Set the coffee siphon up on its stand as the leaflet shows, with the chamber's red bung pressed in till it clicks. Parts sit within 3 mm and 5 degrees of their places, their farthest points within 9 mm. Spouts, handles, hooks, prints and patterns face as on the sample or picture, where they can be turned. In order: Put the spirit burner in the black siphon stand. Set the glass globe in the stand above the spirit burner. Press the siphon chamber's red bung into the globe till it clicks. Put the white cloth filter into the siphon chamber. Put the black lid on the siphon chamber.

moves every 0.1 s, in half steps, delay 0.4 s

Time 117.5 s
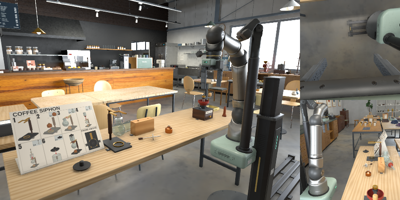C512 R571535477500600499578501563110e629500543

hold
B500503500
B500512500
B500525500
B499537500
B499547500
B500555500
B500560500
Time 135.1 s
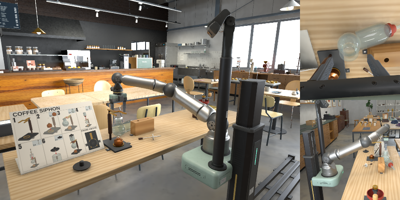C512 R446593570500600500577500564079e534554578

R497532500
R500528500
R500522500e499516508
R500512500
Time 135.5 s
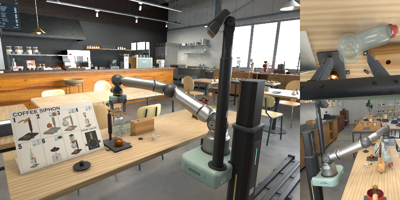C512 R446597570500600500577500564079e534556579

hold
hold
R499500498500502500467
hold
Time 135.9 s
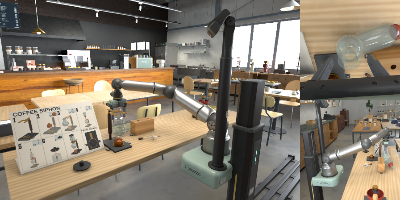C512 R446602570500600500577500564079e534558580

R500500500
hold
R499498498
R490486490
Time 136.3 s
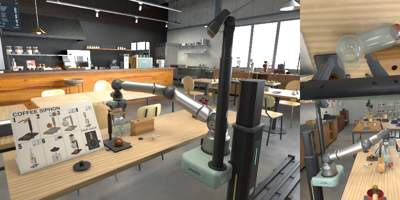C512 R446603570500600500577500564061e534559580

R480472485
R483456485
R493442488
R514430479e510454480
R535430467e528446493
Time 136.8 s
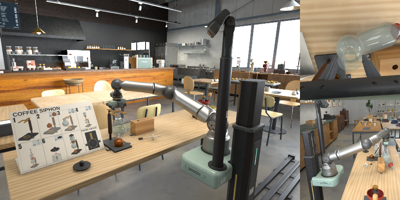C512 R444601568500600500577500564055e532558577

R554440455
R564458442
R569470436e550464519
R571474432e548470516
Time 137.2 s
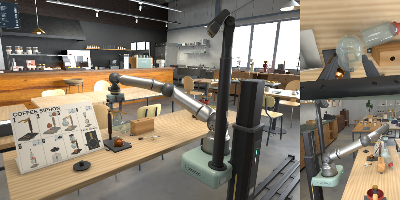C512 R445588564500600501577500564055e533549573

R569480429e543470509
R565482424e535470503
R558484419e526472495
R549486413e513474485
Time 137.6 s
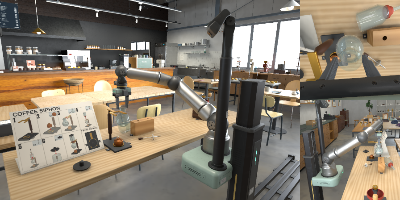C512 R457580553500600501577500563055e542541576

R528488407e495478474
R506492407e473484463
R473500420e453496456
R449508441e440508453
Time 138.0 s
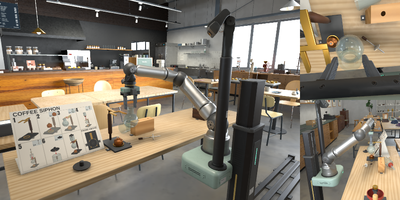C512 R473576534500600501577500563055e550533576

R447512465e450514463
R460510485
R479504496
hold
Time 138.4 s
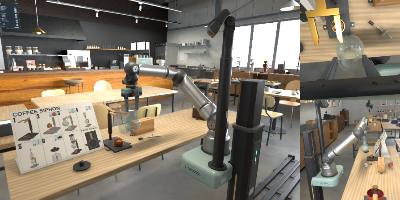C512 R471575515500600500577499563055e541532566

hold
hold
R488500514
R475502530
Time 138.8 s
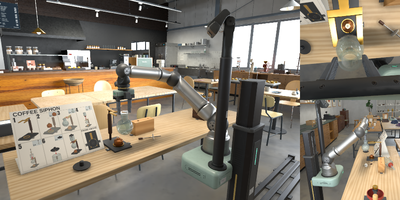C512 R464577512500600500577500563055e536534563

R469504535
R470502533e487516503
R472502535e487518503
R473502534e488514501
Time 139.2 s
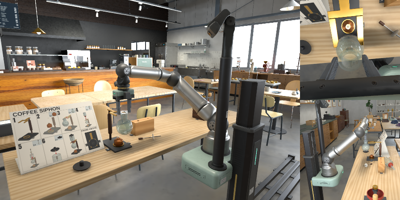C512 R462577514500600500577500563055e536534563

R479502524
R484502518
R490506513
R493508508
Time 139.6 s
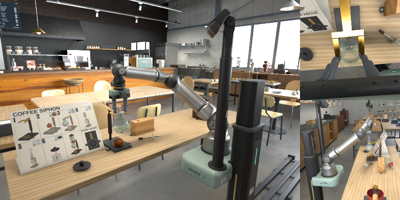C512 R456578521500600500577500563055e534537563

R497506502
hold
hold
R500502500500500500517
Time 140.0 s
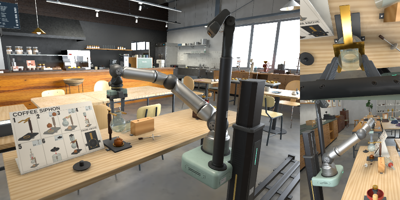C512 R452579525500600500577500563055e532539563

hold
hold
hold
R505492496
R512476486
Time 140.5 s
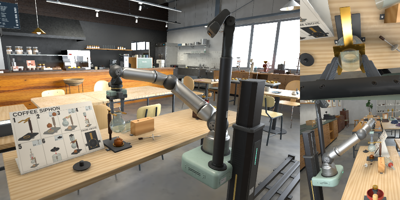C512 R452579526500600500577500563072e532539563

R515462496500492500500
R510458525499480498500e515482496
R504466550499470496500e518478496
R500478556499466496500e515480496
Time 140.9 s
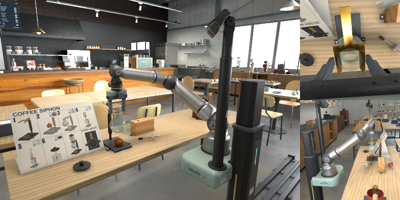C512 R453578525500600500577500563072e533538563

R498490555500464497504e508492501
R496498554500464497500e505498503
R497500548499464496504e502500503
R497504545499464496500e499504506
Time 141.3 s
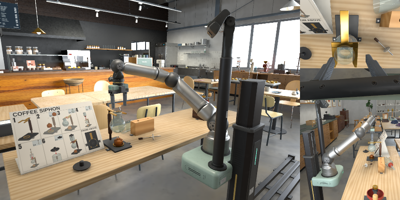C512 R454571530501600500568499574072e535534562

R496508544500464497505e499508508
R498512542500466497500e498508507
R498514540499466496504e498508507
R497516538499464496500e498508507
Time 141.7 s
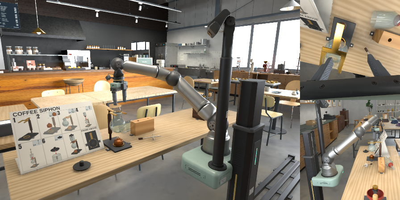C512 R454569542504600500545498589080e537533562

R497520535500464497504e499508508
R499522534500464497500
R497524532499464496503
R498526530498464497500
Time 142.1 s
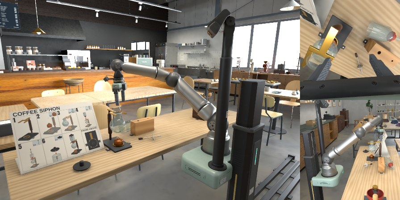C512 R453572552507600501516498599089e536535564

R498528530500464497500
R498530530500464497500
R498532527500464497500
R499534528500466497500
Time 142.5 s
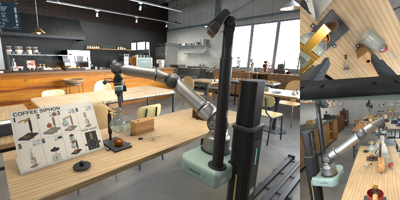C512 R453577559509600502487499599096e535539567

R498534527499466496500e496526518
R497536528498464497500
R498540530499464498500
R498542530500464497500
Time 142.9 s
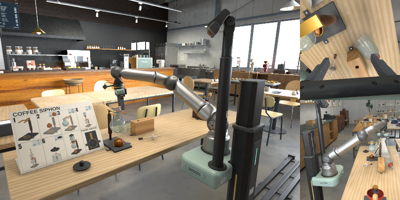C512 R452584566510599505460499592096e535542571

R498546530499466496500
R497548532499468496500
R498544530500472497500
R497536522500480500500e500524516
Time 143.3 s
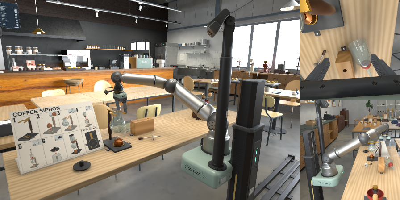C512 R452593572510599507437501577096e535548575

R500522516500488500500
R501508507
hold
hold
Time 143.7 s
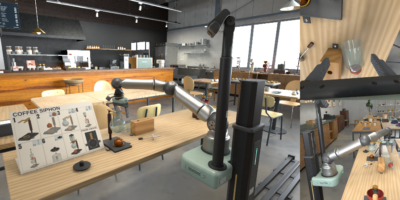C512 R451603579511599509421503561096e535553578

hold
R502516499
R504534499
R506554501
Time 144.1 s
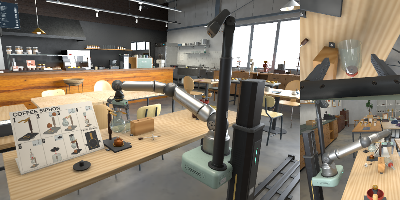C512 R451605580511599509419503558096e535554578

R506568501
R505572503e502532519
R505568503e502534519
R501552502e500526513
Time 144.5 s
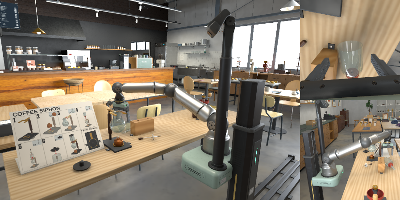C512 R452612580511599509419503558096e536556580

R501536502
R501528502
R501522502
R500512500
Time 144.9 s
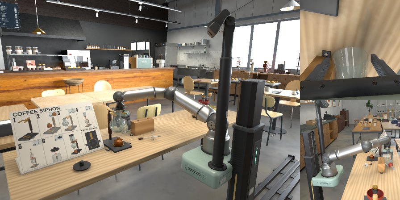C512 R453626581511599509419503558096e536562584

hold
hold
R500498500500500500473
hold
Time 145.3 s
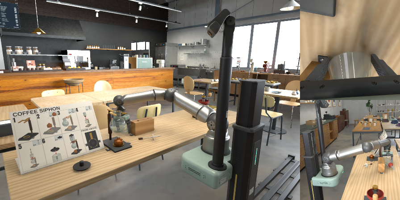C512 R453631581511599509419503558096e536564585

R500500500
hold
R500490500
R498470501500502500500
R493442501500504503500
